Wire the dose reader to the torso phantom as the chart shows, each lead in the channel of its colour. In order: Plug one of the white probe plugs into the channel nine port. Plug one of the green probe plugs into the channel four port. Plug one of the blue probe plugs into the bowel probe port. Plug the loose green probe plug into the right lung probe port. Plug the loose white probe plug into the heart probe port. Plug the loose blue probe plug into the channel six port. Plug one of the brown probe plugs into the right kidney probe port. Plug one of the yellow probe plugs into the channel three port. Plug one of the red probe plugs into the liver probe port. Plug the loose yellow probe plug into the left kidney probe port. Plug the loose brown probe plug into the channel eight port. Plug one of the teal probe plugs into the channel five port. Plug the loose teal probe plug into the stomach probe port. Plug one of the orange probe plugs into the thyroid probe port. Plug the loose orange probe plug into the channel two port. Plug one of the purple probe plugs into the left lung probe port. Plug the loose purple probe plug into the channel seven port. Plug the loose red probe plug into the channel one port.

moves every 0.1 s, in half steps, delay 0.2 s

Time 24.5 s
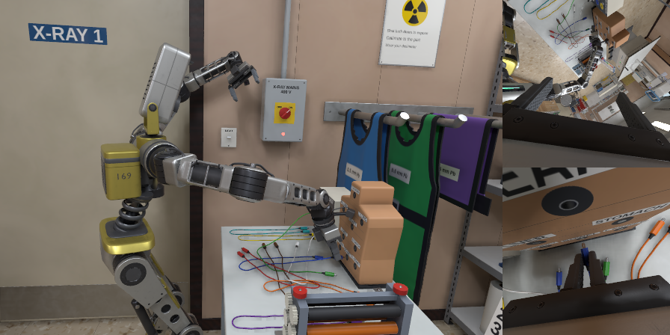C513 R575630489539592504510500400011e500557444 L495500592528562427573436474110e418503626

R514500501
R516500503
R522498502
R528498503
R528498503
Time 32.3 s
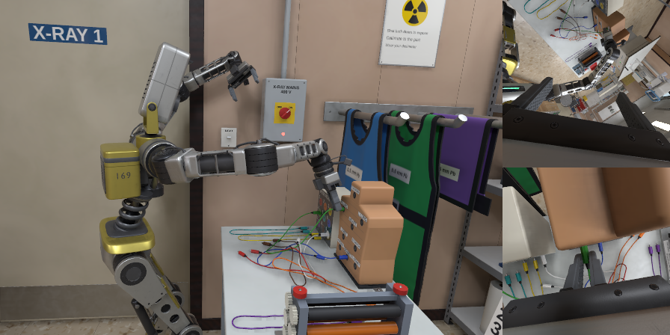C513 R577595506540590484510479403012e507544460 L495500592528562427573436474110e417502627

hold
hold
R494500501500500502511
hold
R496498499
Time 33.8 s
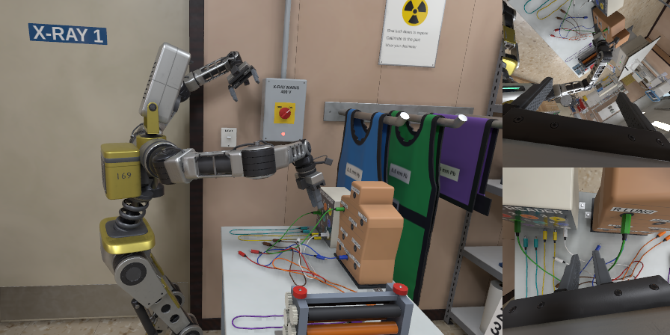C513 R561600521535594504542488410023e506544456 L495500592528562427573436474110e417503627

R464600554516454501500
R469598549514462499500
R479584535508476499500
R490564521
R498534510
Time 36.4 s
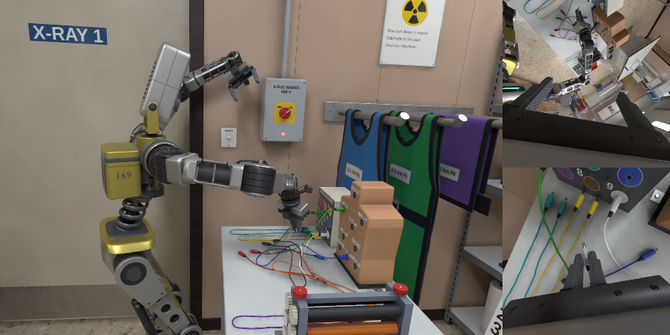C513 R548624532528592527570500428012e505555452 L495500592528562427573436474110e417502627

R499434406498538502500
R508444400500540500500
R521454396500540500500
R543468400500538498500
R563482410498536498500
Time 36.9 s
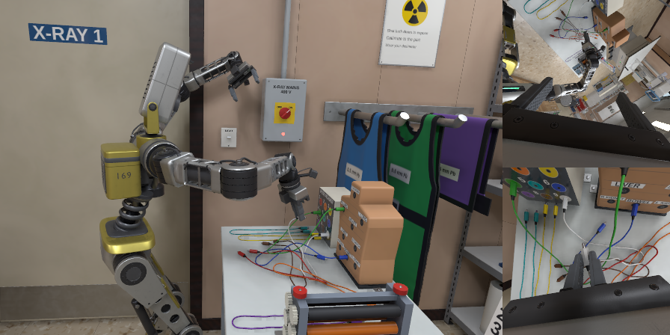C513 R547603505535593515538501407012e490554434 L495500592528562427573436474110e417502627

R585498432498530498500
R597510457500522498500e531486530
R591514482500512498500e540482540
R574510497
R540506503498500498500
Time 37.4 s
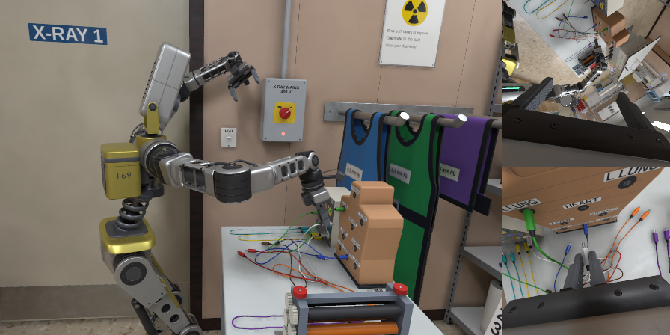C513 R568601486538592505511501401012e494552437 L495500592528562427573436474110e417502627

R514502502
hold
hold
hold
hold
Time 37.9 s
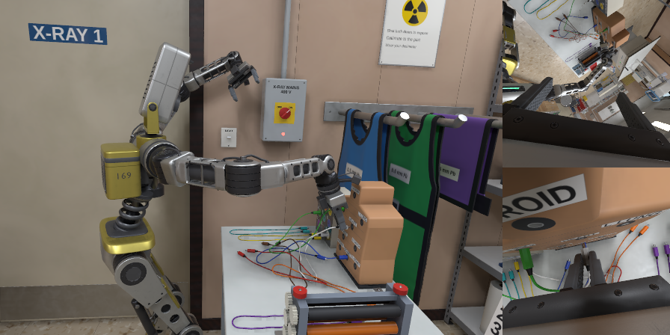C513 R575602486539592504510500401012e496551440 L495500592528562427573436474110e417503627

R506500503500500498500
R511500504501498496500
R514500502
R516498501
R522500504
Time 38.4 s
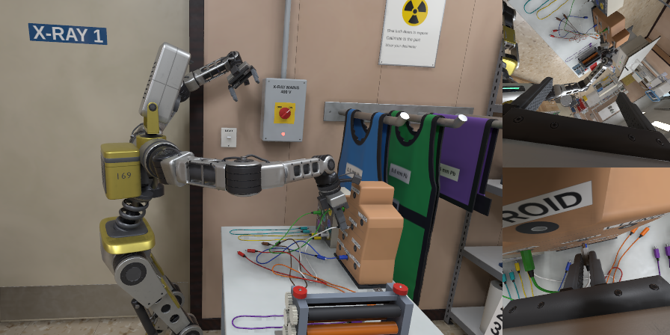C513 R577602487540591504511500401012e497551441 L495500592528562427573436474110e417503627

R528500503
R530500503
hold
R510500502
R498502500
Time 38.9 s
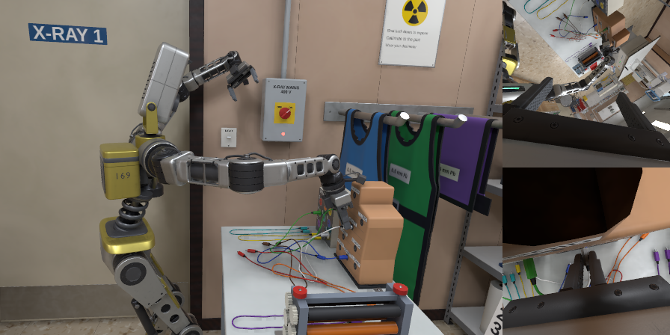C513 R580602487538592504511500401012e499551444 L494500592528562427572436474110e417503627

R496502501
R496500501
hold
hold
R496500501500500502511
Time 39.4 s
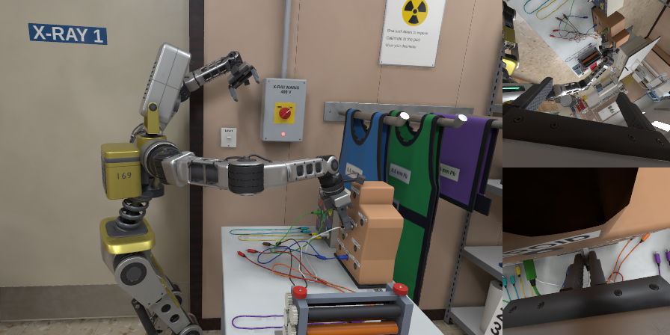C513 R580602487541591504511500401012e498551443 L495500592528562427573436474110e417503627

hold
hold
hold
R490488498
R474464497
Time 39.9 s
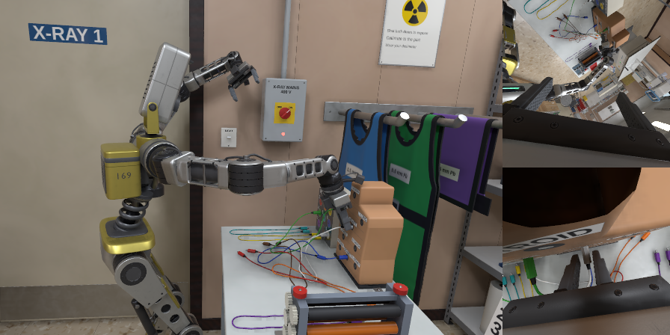C513 R579602487540591504511500401023e498551443 L495500592528562427573436474110e417503627

R447448499500504498500
R417446497500510500500
R398454504500518500500
R390464515500522500500
R395482532498526500500
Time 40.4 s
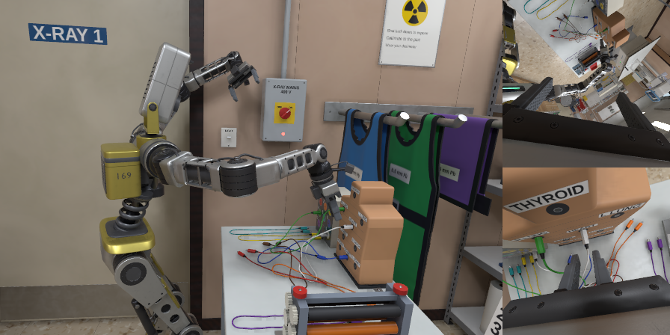C513 R565591487541591502506500400023e490552434 L495500592528562427573436474110e417503627

R403504554498528500500
R432528571498528498500e533478532
R473554581498530498500
R510574579499530496500
R537586566501528496500
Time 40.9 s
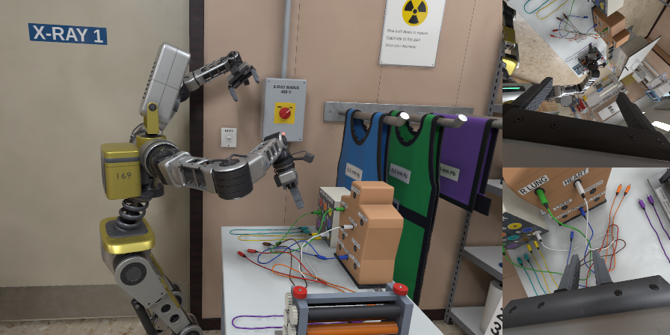C513 R541591499543590491481499402023e495548440 L495500592528562427573436474110e417502627

R557588547501526496500
R566590530501522494500
R569592511501518494500
R569594490501514496500
R559586476500510498500
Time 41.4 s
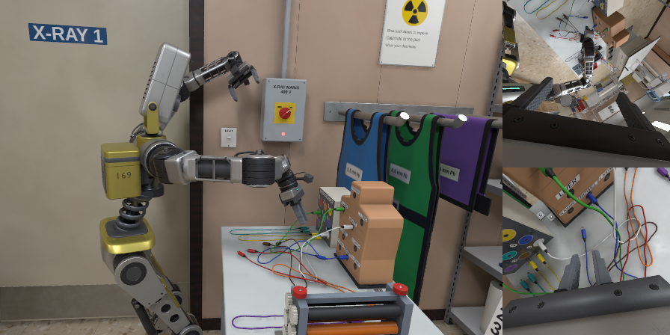C513 R554615513543588479457500410023e508553459 L495500592528562427573436474110e417502627

R542570469500504498500e504524511
R525544474e500510500
R511518486
hold
hold
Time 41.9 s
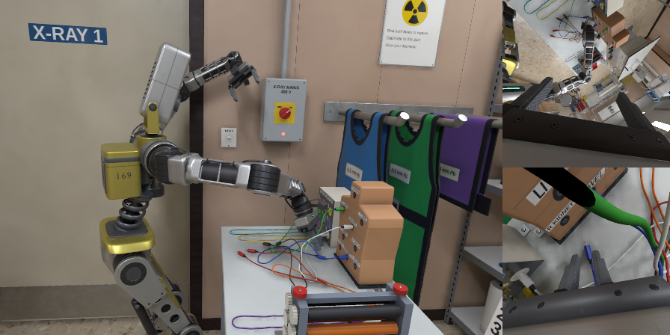C513 R566632508543587477452501412023e510558462 L495500592528562427573436474110e417502627

hold
R505514497500496500500
R507530495500492502500
R505534495500492502500
R502526498
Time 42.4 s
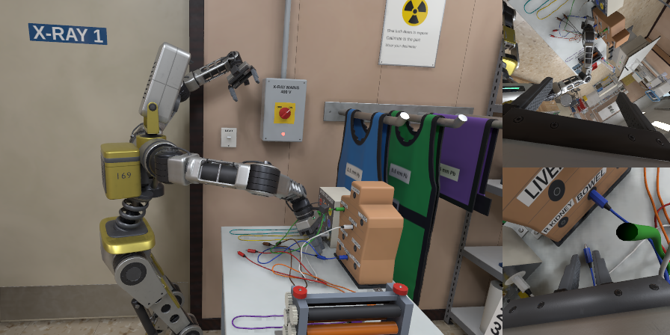C513 R566636507543588478454500411023e510559462 L495500592528562427573436474110e417502627

R500516500
R500508500500500500478
R500502500
hold
hold
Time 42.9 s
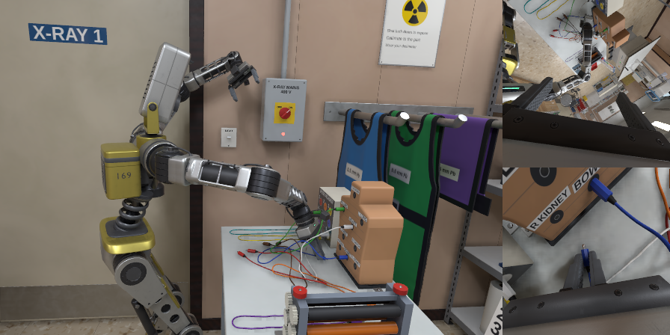C513 R567640507543588479456500410012e510561462 L495500592528562427573436474110e417502627

R500496502
R495476515500492500500
R490452533500482500500
R487436559500468502500
R487430581502454502500
R497428593500446500500
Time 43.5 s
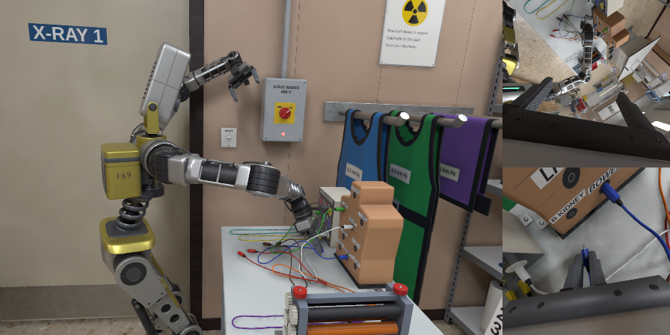C513 R565631514545588485469500405012e510557462 L495500592528562427573436474110e417502627

R510436591500446500500
R528466570500460498500
R539498544500476498500
R527510519500488498500
R509504506
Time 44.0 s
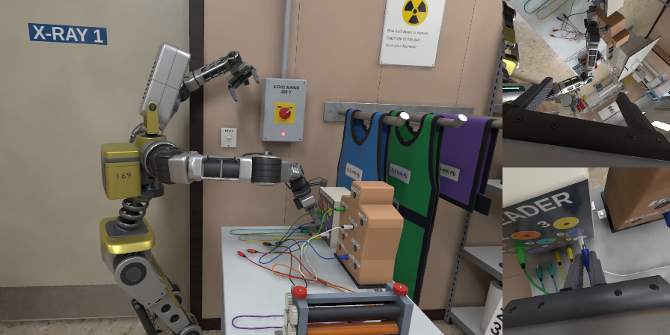C513 R569619534548588504509500400012e512554469 L495500592528562427573436474110e417502627

hold
hold
R506500499501500496500
R512500500501498494500
R516500501
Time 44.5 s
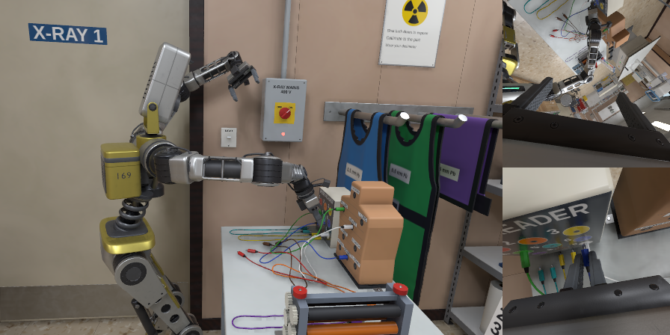C513 R571619535549587505511500401012e512554470 L495500592528562427573436474110e417502627

R518500501500500498500
R522500502
R526498503
R526498503
R520498502
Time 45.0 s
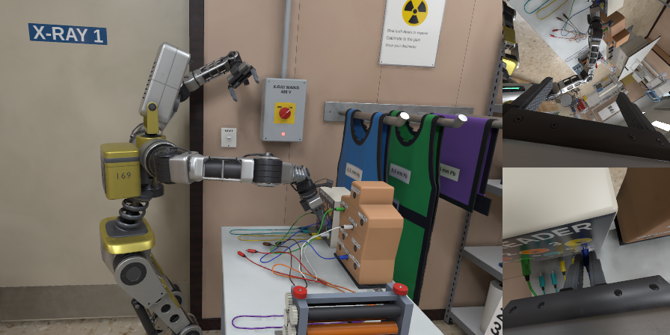C513 R575620535550586506511500401012e513555472 L494500592528562427572436474110e417502627

R508500499
R496500499
R494500499
hold
hold
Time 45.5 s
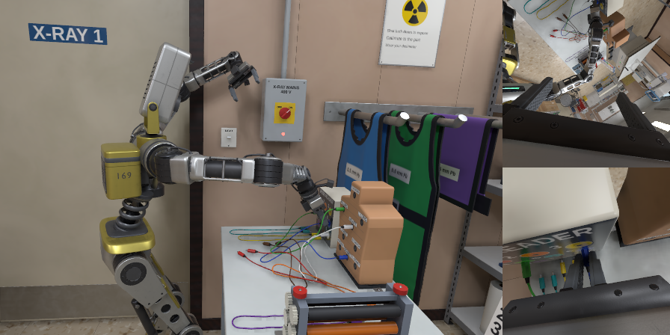C513 R575620535552585506511500401012e513555471 L495500592528562427573437474110e417502627

R496500499500500502511
hold
hold
hold
R492486499502502502500
